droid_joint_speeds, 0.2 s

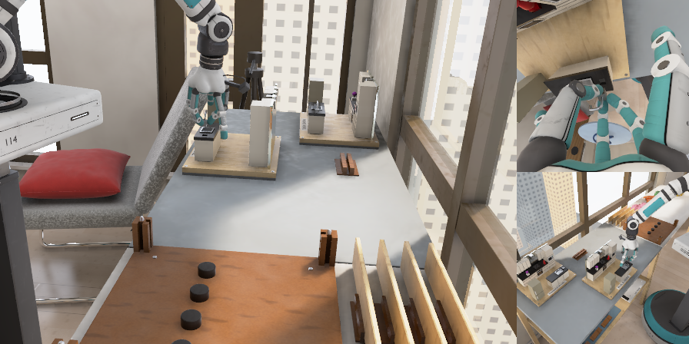R joints -61 31 104 14 46 -166, 276 488 129, -16 8 -98, -79 -61 7, 11, tips 0 -13 146, 98 -32 140, 8 12 146, -8 11 146, -104 -34 137. Torso joints 762. Base. Camera 885 -704 518, -33 87 -37, 93 37 4

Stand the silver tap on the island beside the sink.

[-0.02, 0.06, -0.03, 0.01, -0.02, -0.02, 1.00, 0.000, 0.000, 0.000, 0.000, 0.000, 0.000, 0.000, 0.000, 0.000, 0.000, 0.000, 0.000, 0.000, 0.000, 0.000, 0.000, 0.000, 0.000, 0.00]
